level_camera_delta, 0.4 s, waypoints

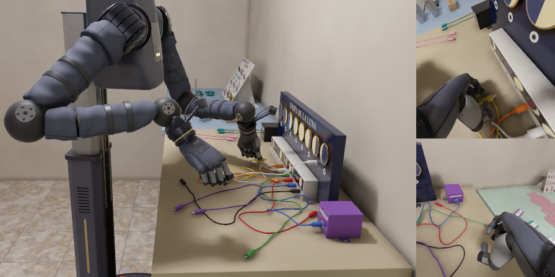R 34 419 977, 24 94 24, 72 0 -70, 10, tips 17 29 107, 18 65 107, 7 43 74, -10 40 66, -21 39 59. L 203 537 1457, 33 91 -24, 9 -29 -95, 0, tips 18 -36 106, 18 -57 108, 7 -45 63, -10 -42 56, -22 -42 51. Base. Camera 558, 1 30 96, 100 -2 0

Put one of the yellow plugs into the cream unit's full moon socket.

R500500500500500500499t499500500i500500500m500500500r500500500l500500499 L515504502499503499501t503477484i506523482m500500501r500500500l500500500
